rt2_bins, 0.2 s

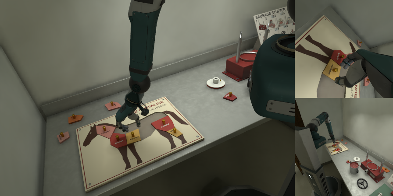R 568 110 77, -6 -27 -96, 84 51 -20, 39, tips 15 20 125, 24 73 126, 7 74 125. Base. Camera 132 556 637, 49 -66 -57, -85 -51 -14

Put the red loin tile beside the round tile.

0 111 103 140 132 89 123 149 128 128 128 128 128 128 128 128 128 128 128 128
